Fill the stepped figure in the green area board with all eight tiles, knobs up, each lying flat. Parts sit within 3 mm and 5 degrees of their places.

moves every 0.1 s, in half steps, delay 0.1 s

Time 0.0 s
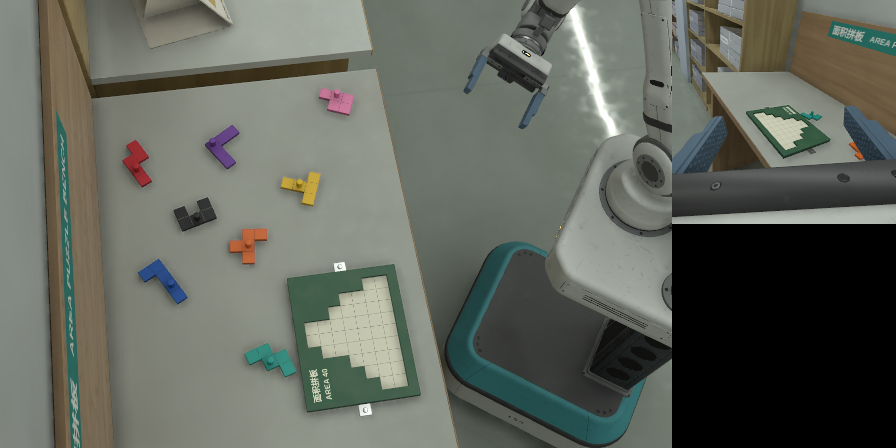C565 R588845467454507412414471542110e633755489

hold
B502500505
B507500518
B514501538
B521501559
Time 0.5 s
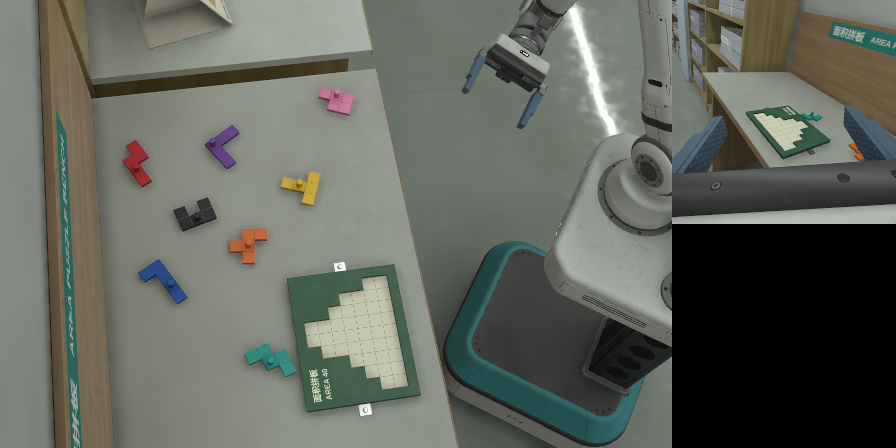C565 R586845466455507411414471541110e632755489

R498500498 B526502576
R498500498 B529502587
B529503593
R500500498 B527504590
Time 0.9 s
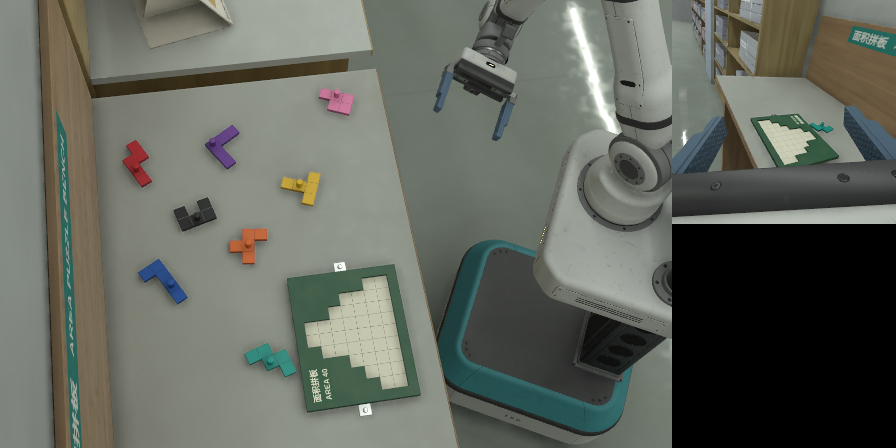C565 R573845457469507405408471528110e616755486

B522506577
B515507557
R502500502 B508509530
hold
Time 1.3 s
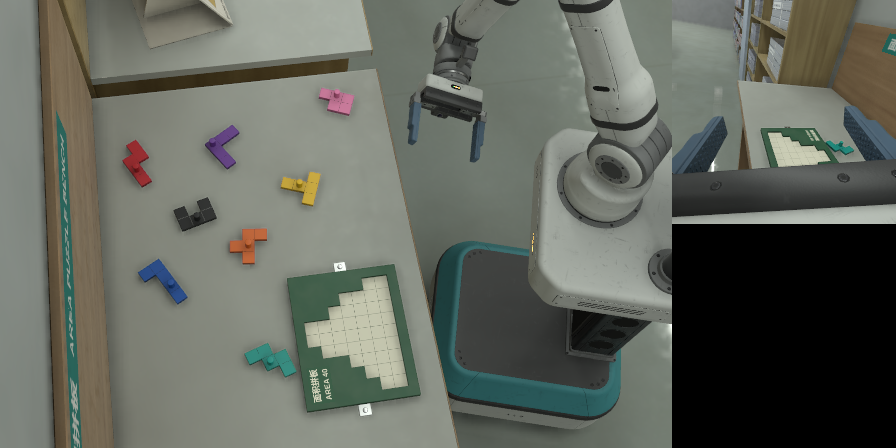C565 R563845443486507401405471511110e599755480

R501500504
hold
hold
hold
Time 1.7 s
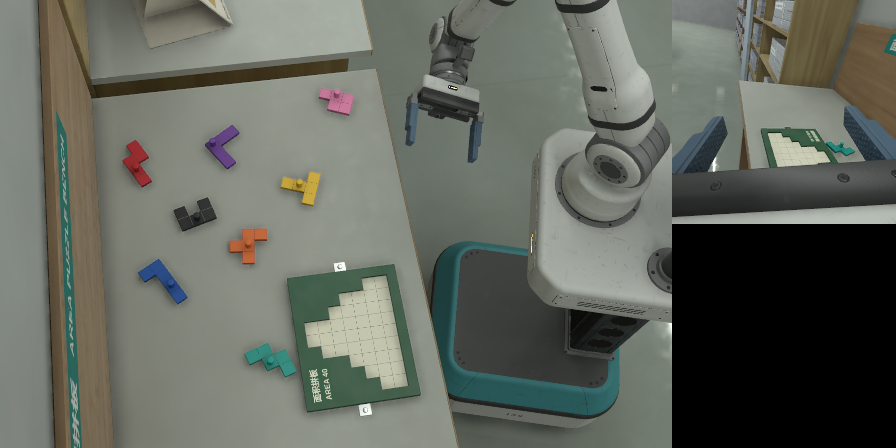C565 R562846444487507401405471511110e597755480

hold
R492508503502506498460 B500500500
R481518507505512497460
R464532513509520493460
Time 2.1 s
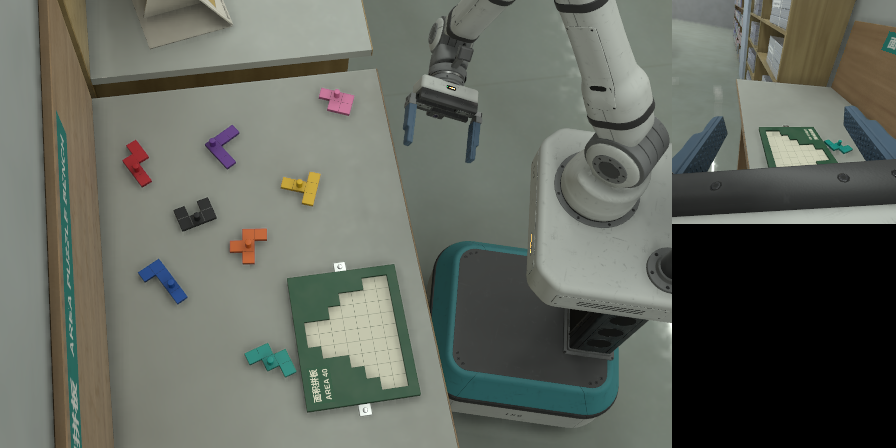C565 R560847444484508402405472513110e596755480

R457540518512526490500
R451546519514534488460
R442552522514536486460
R438556523514536486460
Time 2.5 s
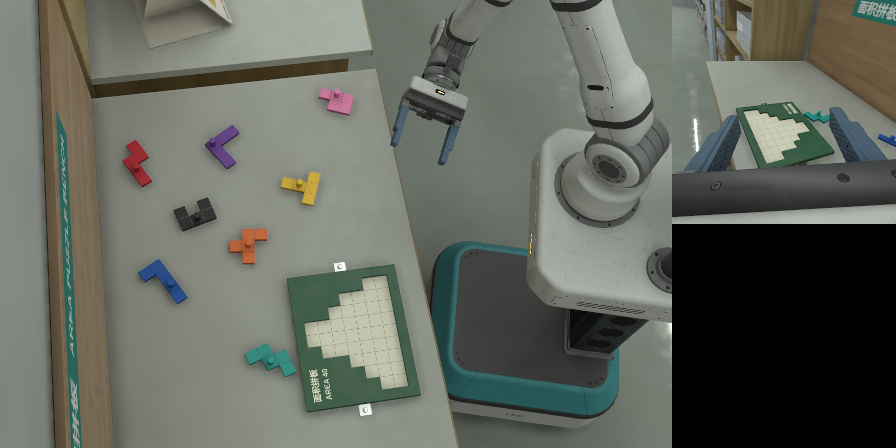C565 R551855448467518407407477529079e595757482

R440556524514536486460
R442556522512536484463
R442556522511536483500
R442558524511538483500
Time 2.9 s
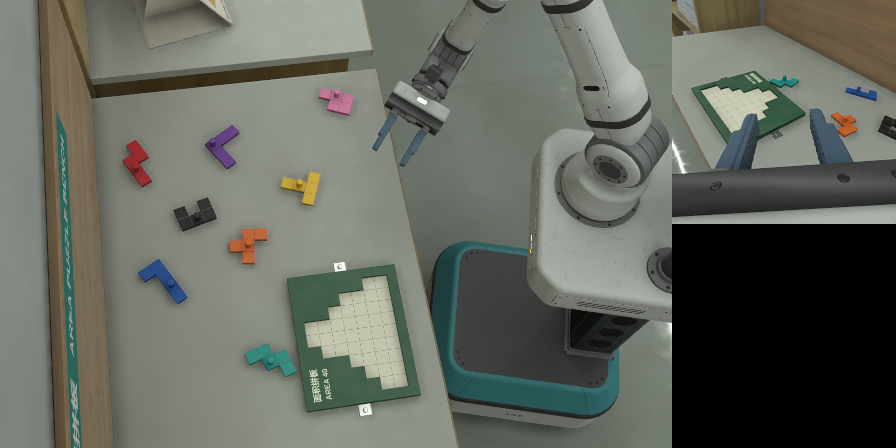C565 R539866452448530420415483549043e592760482

R442560524511538481500
R442560522509536481500
R442560522507536481500
R442564524505536480500
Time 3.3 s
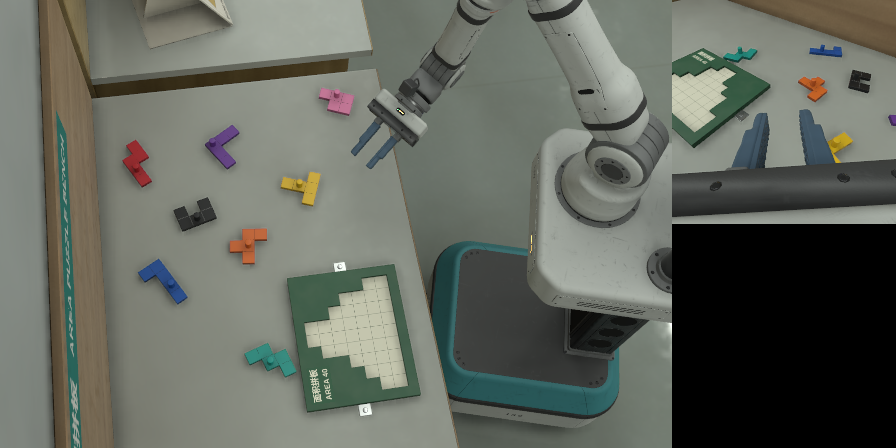C565 R528878457434541437428489568028e586763481

R444566524505536480500
R444568522505536482500
R446568522503536482500
R453566519502532484500
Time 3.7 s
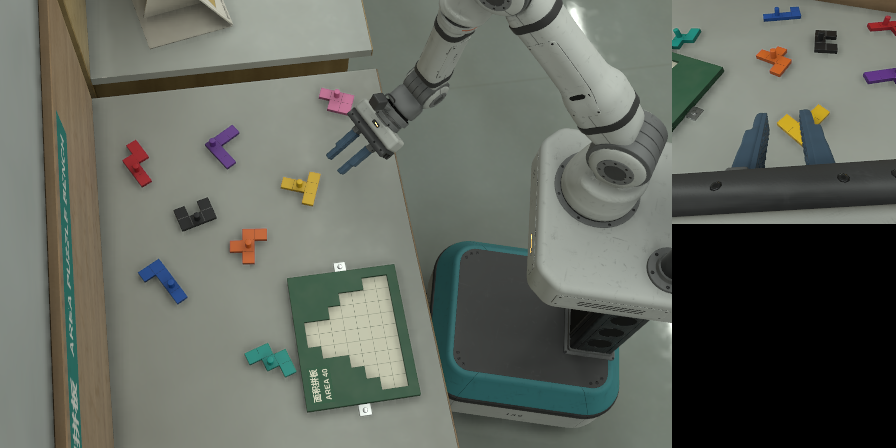C565 R516892461427552456446496584028e577770479

R461560517502526486500
R472546510501518490500
R483532508501510494500
R493516503500504498500
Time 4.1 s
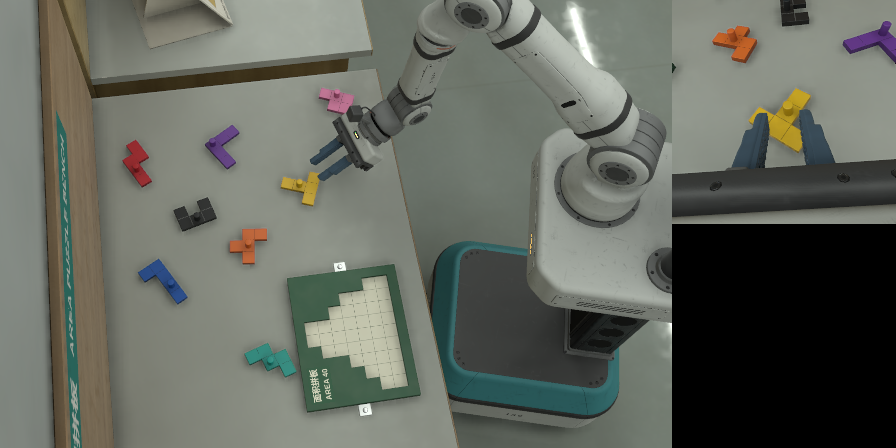C565 R508903464426559468460500592028e569777476

hold
hold
hold
hold
R486510496
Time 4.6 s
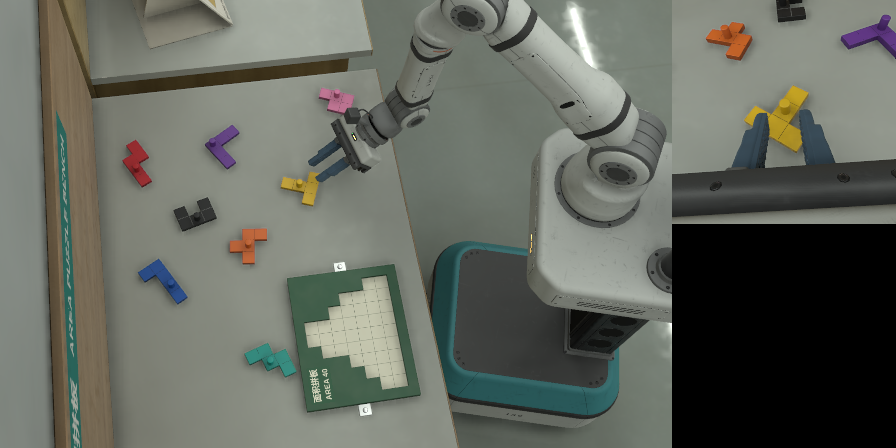C565 R508904464426559469461500592028e568779476

R473518490
R464526485500502500500
R464526485500502500492
R473522488
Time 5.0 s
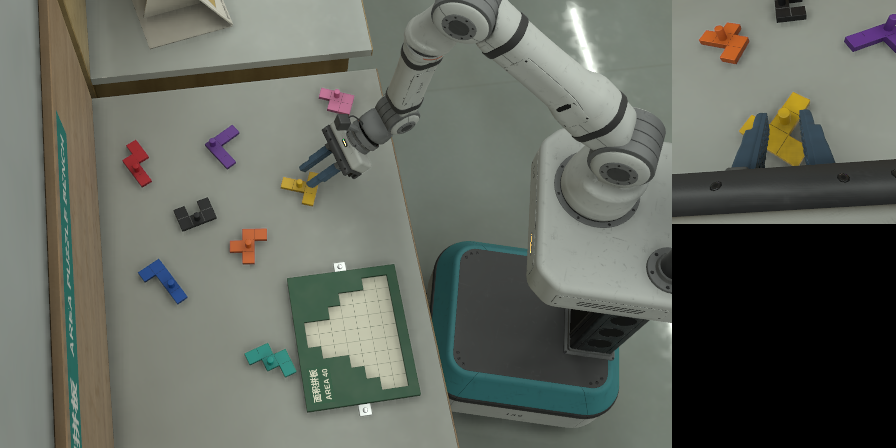C565 R503908462425559469462500592028e565782474

R483514493
R490506497
hold
R500500500
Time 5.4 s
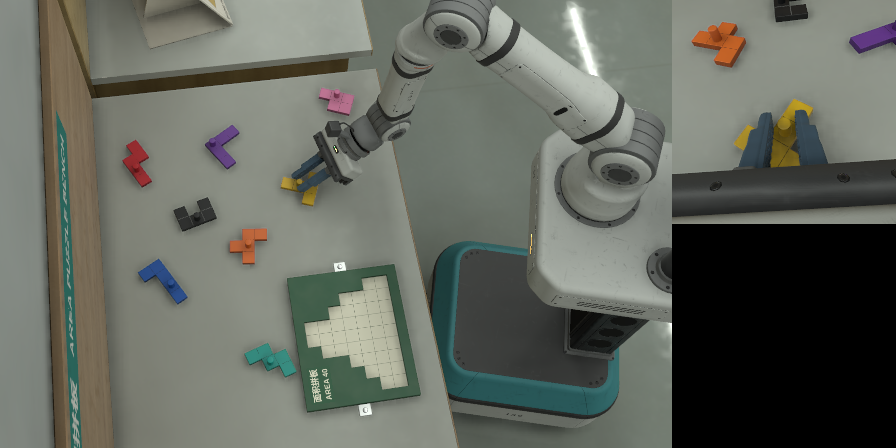C565 R499911461425559469462500592020e561785472

R502500500500500500487
hold
hold
hold
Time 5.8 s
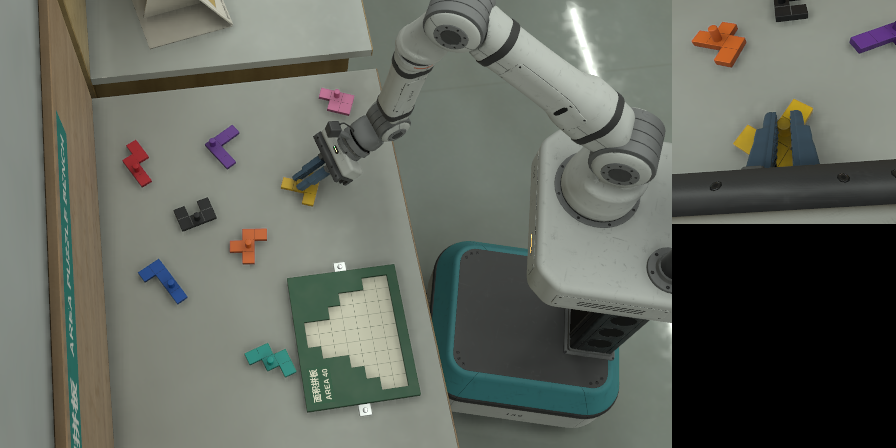C565 R499911461425559469462500592011e561786472

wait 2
R500484498
R502466488500498500500
R505452462500494500500
R512448433500490500500
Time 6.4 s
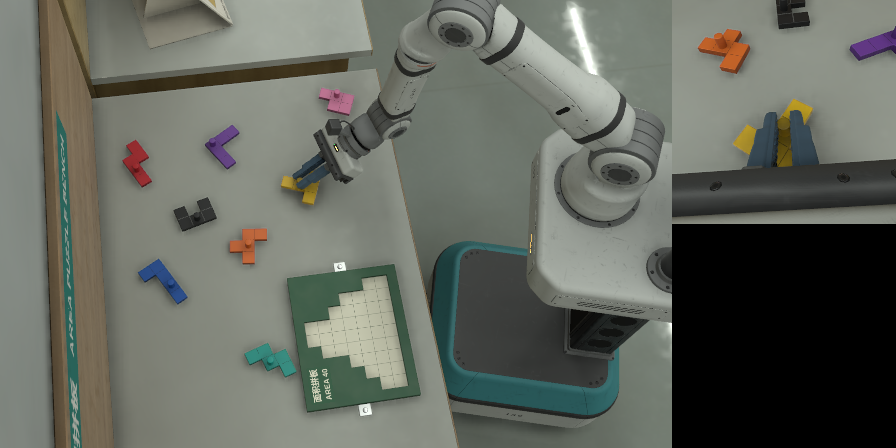C565 R500907459426559469461500592011e563783471

R516456407500486500500
R518468391500484500500
R519480386500484500500
R519486384500484500500
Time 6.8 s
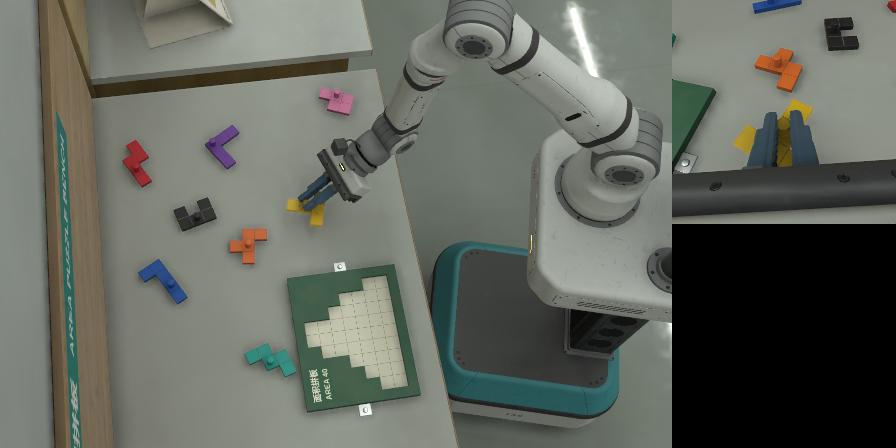C565 R503899440429559462453499588011e566774460

R519490384500484500500
R521494384500482500500
R519498384498482500500
R519500384498482500500
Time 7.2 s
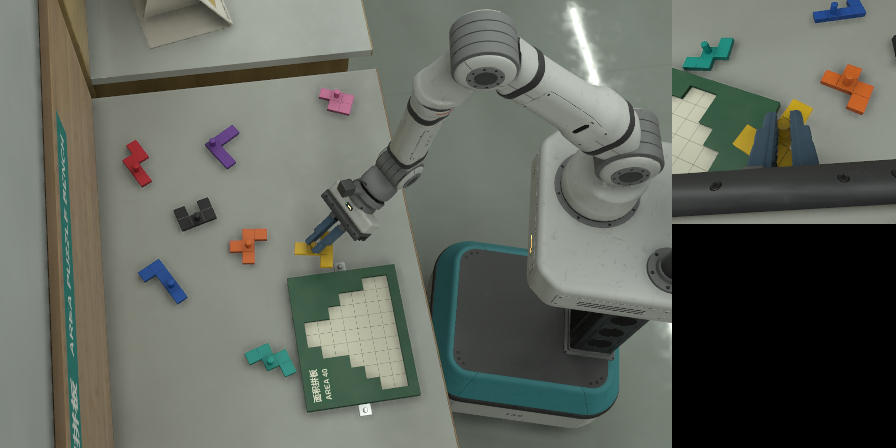C565 R507897417434560454443499582011e566772445

R519500386500484500500
R520502392500484502500
R518508406500486500500
R513514425500490500500
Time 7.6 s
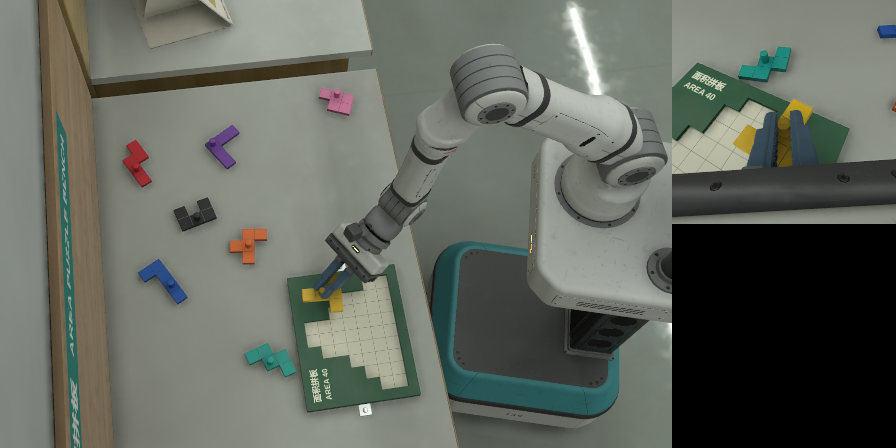C565 R511898394439559447434499575011e567772430

R507518451500492500500
R504520474
R501514492
hold
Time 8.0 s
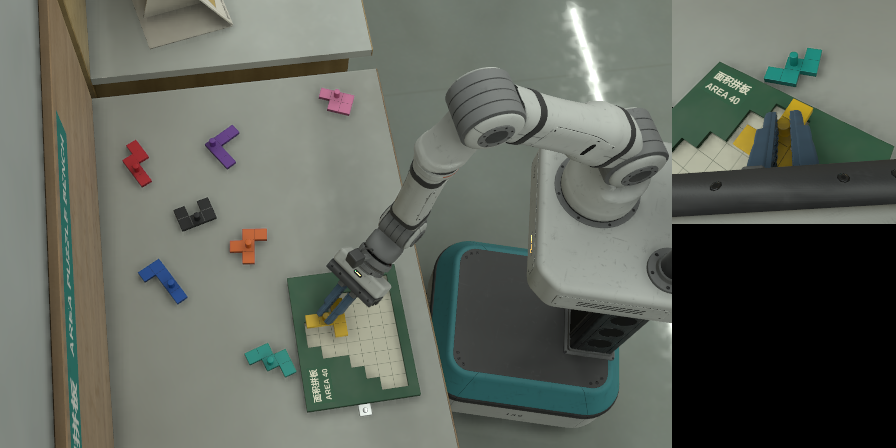C565 R512902385442559444431499572011e566776423

hold
R502498500
hold
R500502500
R500506498
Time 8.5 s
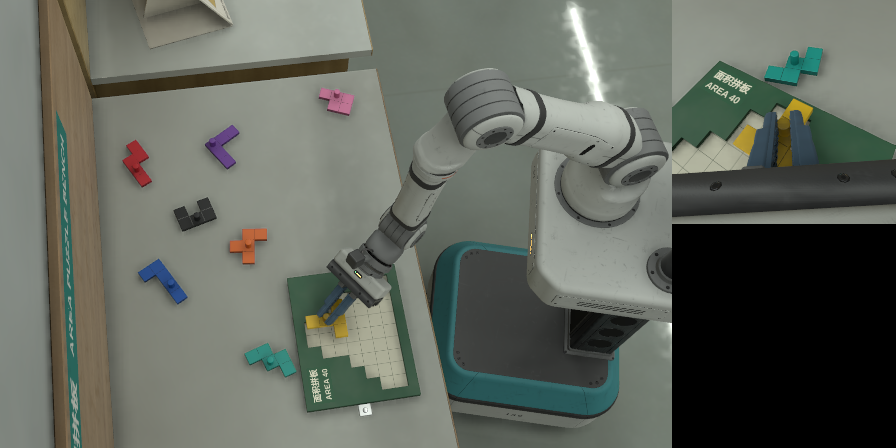C565 R512902385442559444431499572011e565776422

R500510498
R500512498
R500512500
R500512500
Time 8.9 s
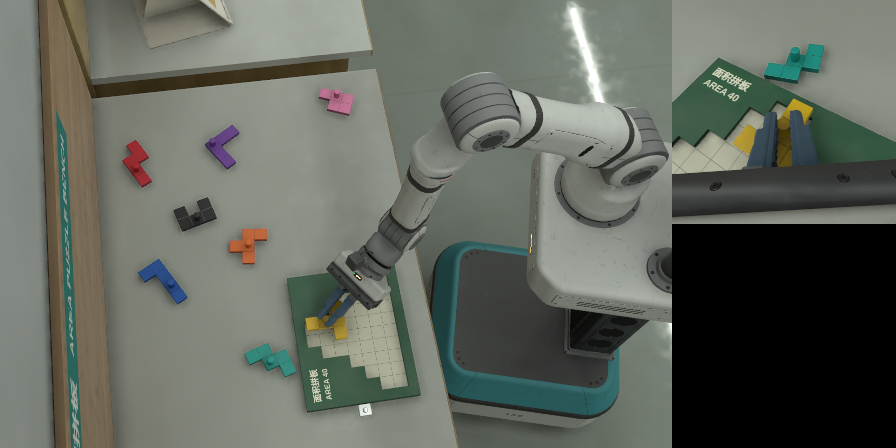C565 R512904385442559444431499572011e564778422

R500512500
R500512500
R500512500
R500512500
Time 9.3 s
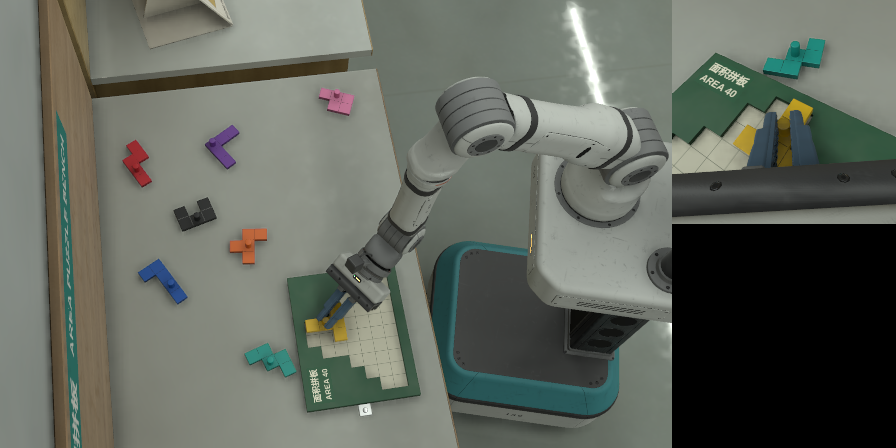C565 R512906385442559444431499572011e563780421

R500510500
R500510500
R500512500
R502510500
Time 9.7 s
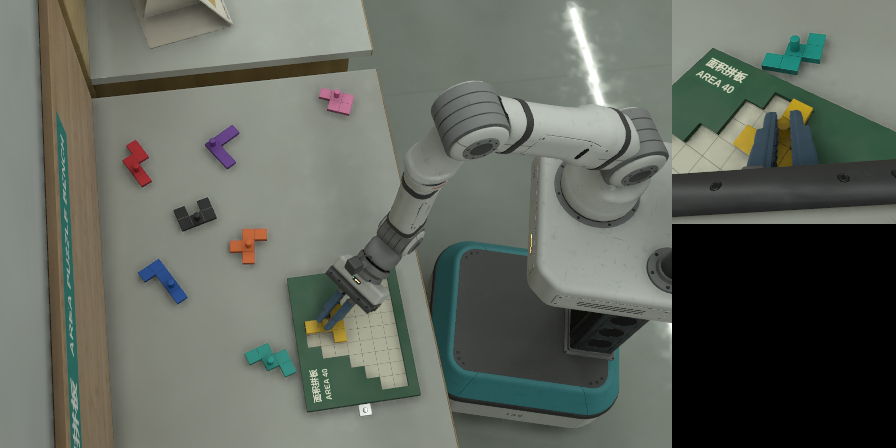C565 R512909385442559444431499572011e562782421

hold
hold
R500500500
hold
R500500500500500500517
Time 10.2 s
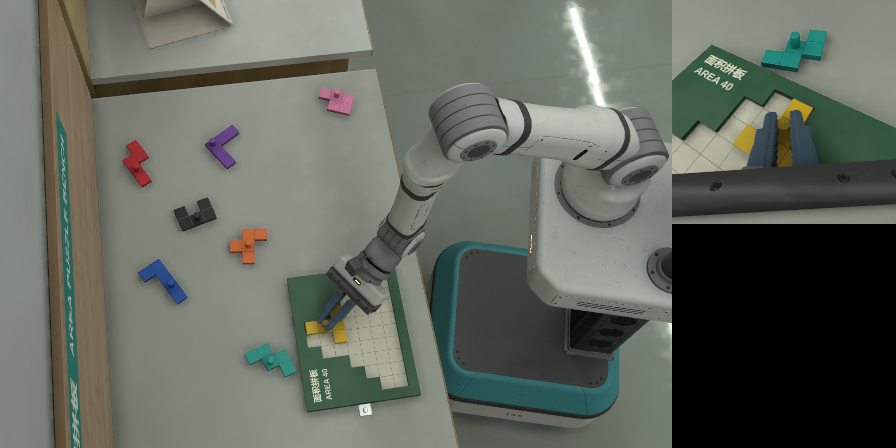C565 R512910385442559444431499572011e561783421

hold
hold
hold
hold
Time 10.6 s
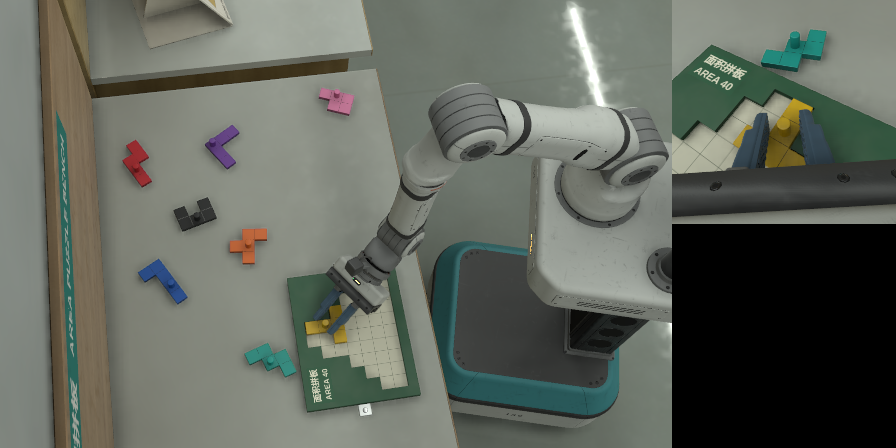C565 R512910385442559444431499572028e561783421

hold
R497484506498502498500
R494468513497504493500
R483460534496508485500
R472464555496514475500
R461472571494518469500
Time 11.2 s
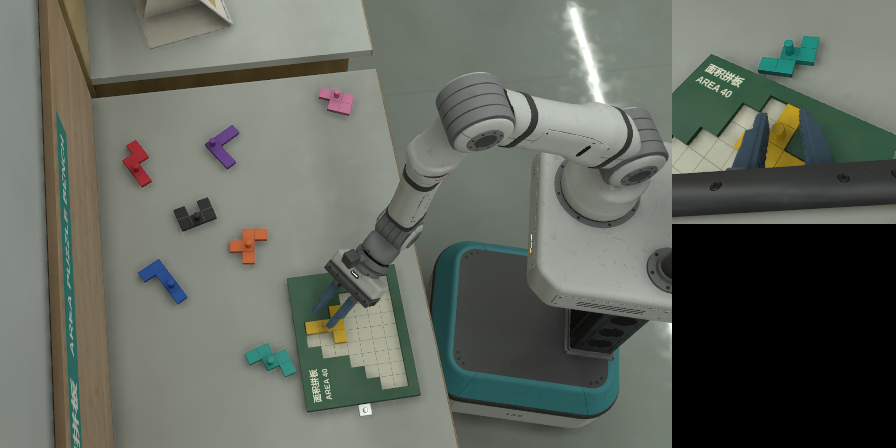C565 R511905387443561445433504574028e563778424

R460480579499522467500
R458488583502524470500
R458494583506526473500
R457498585510528475500
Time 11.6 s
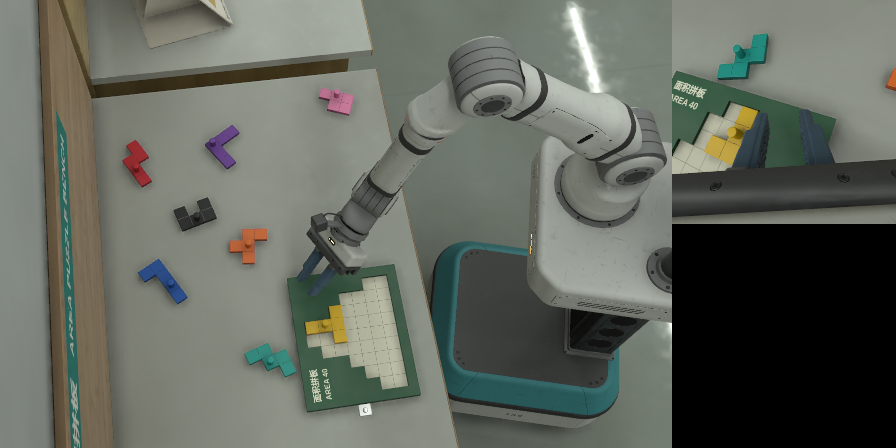C565 R503900403450572452446518583028e567772435

R457500585515530478500
R457500585517532482500
R458500583518532486500
R457500585520534491500
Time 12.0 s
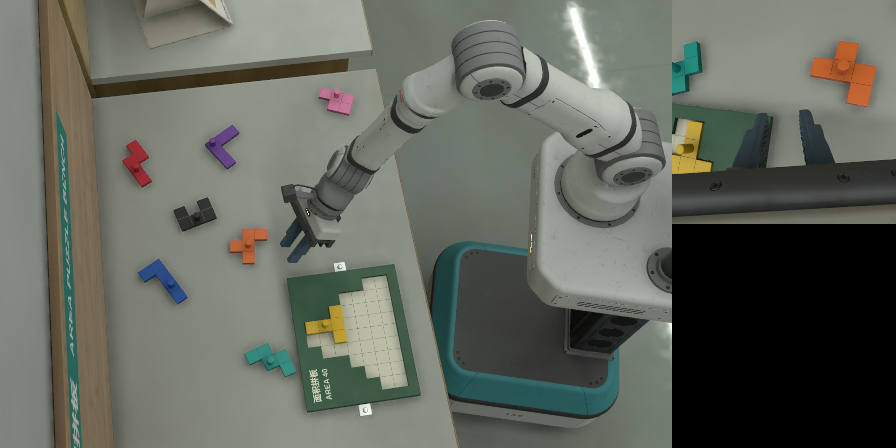C565 R494900420454583468467517593028e567771440

R457500585521536495500
R458500583522536499500
R460500577520534503500
R469500562516528504500
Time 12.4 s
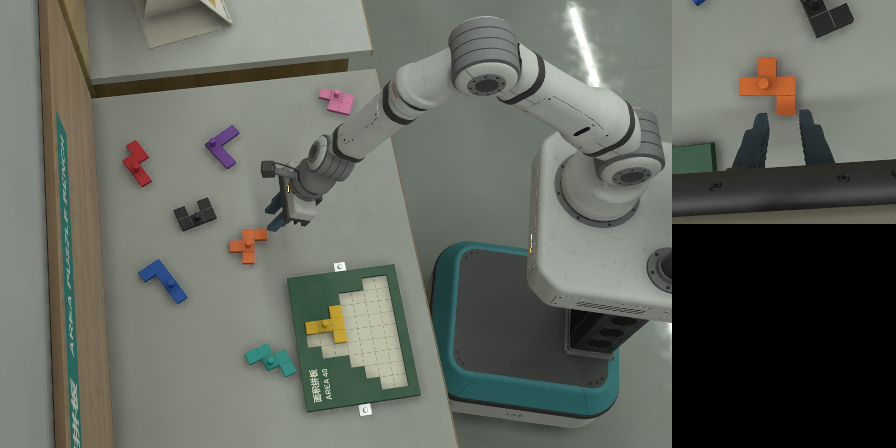C565 R485900437452587491491505599028e566772442

R475498545511522506500
R479496535509516507500
R481498534509514509500
R480500543510518512500
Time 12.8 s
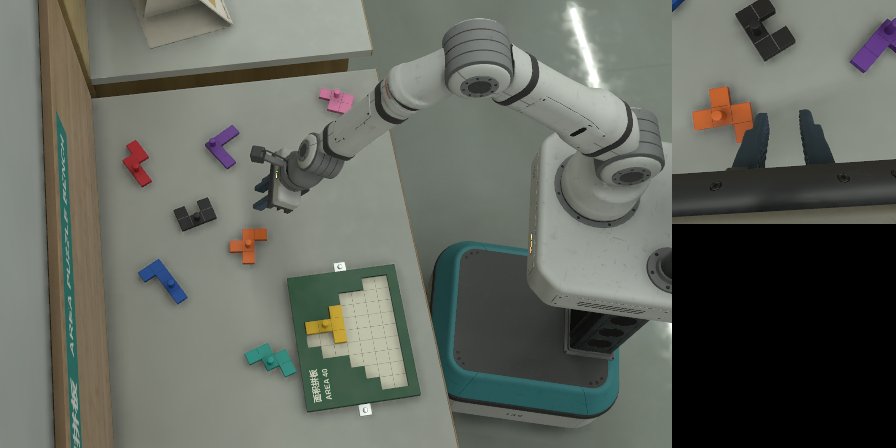C565 R480900448449586507507496600028e564775443

R469500558512526516500
R461498571511530522500
R460498577510530526500
R461498575508528529500
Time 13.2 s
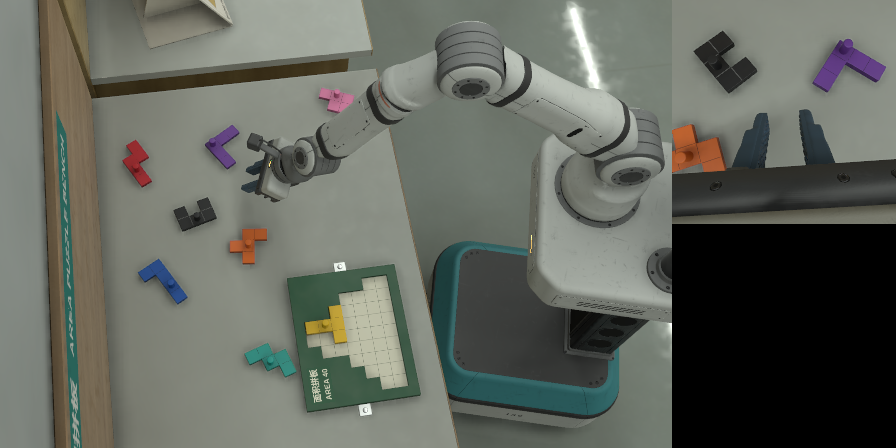C565 R474900459443579522524490597028e561778445

R461502573506526531500
R464508567504522531500
R469512558500516528500
R480516543499512524500
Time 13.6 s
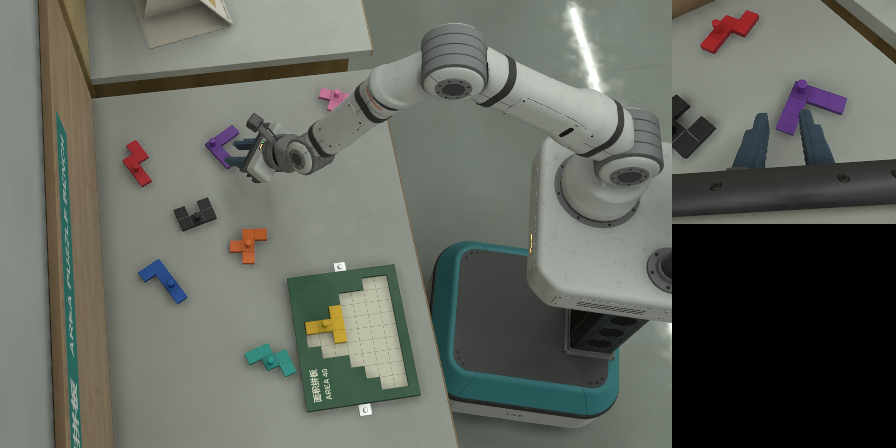C565 R466901473433565536543494590028e557785449

R486518528500508516500
R494518513501504508500
hold
hold
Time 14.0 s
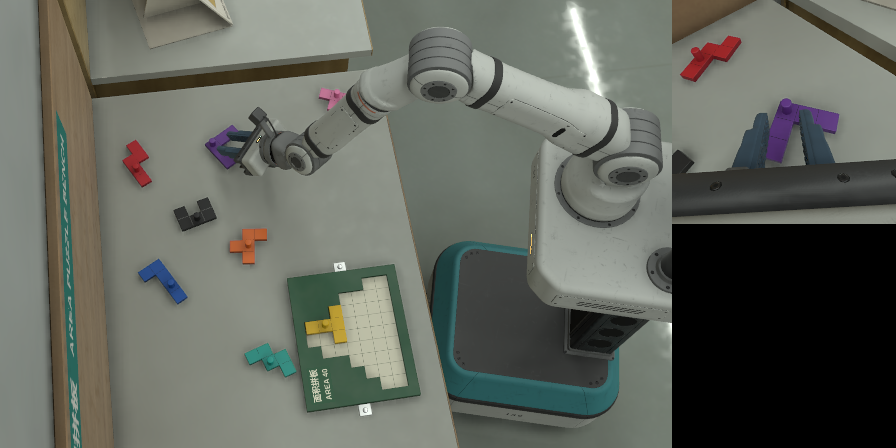C565 R462904480428557540548500588028e553792452

hold
R500500500
R498502502
R489508508
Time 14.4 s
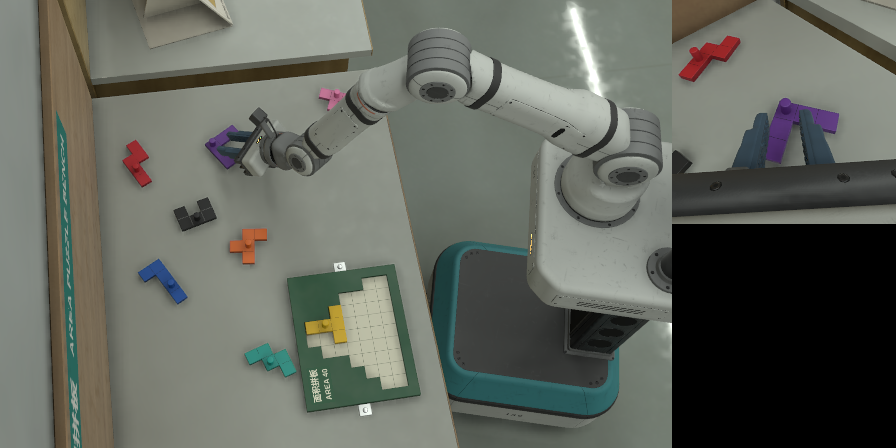C565 R462904480428557540548500588028e553792452

R478516515
R469524520500500502500
R467526521500500502492
R473522516
